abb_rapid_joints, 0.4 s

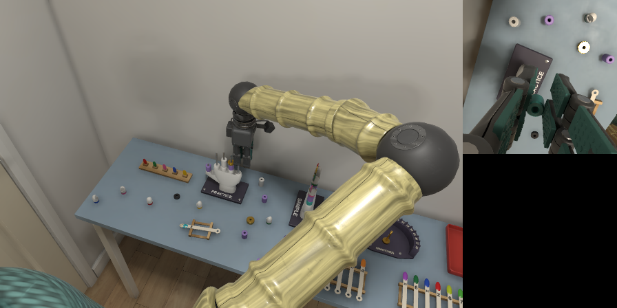R joints 132 48 38 108 -69 -67 142, 708 -319 989, 0 0 -100, -99 16 0, 18. Torso joints 631. Base. Camera -42 -338 1824, 67 5 -74, 8 -100 0
MoveAbsJ [131.9,48.5,38.3,108.1,-68.6,-66.6,141.8], vmax, fine, tool0;
g_MoveTo 18.0;
Set_torso [631.3];
Set_base [0.0,0.0,0.0];

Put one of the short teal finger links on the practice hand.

MoveAbsJ [131.1,47.1,37.7,106.0,-67.8,-65.5,146.5], vmax, fine, tool0;
g_MoveTo 12.4;
